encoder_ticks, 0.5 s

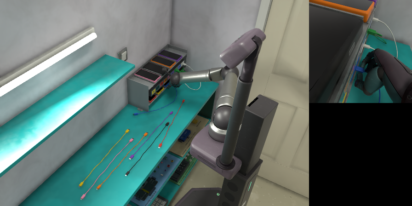R joints 61 84 66 83 50 -59 -48, 662 -298 855, 45 7 -89, 16 -99 0, 4, tips 17 34 106, 18 62 108, 7 43 73, -10 40 65, -21 39 59. Torso joints 716. Base. Camera -438 1069 2165, 52 -57 -64, -73 -68 1
2740,3005,2802,2987,2615,1374,1506,4,17,34,106,18,62,108,7,43,73,-10,40,65,-21,39,59,716,0,0,2048

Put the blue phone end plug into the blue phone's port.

2782,2992,2794,3038,2603,1379,1523,8,17,30,107,17,64,108,6,43,76,-10,40,66,-21,39,59,716,0,0,2048
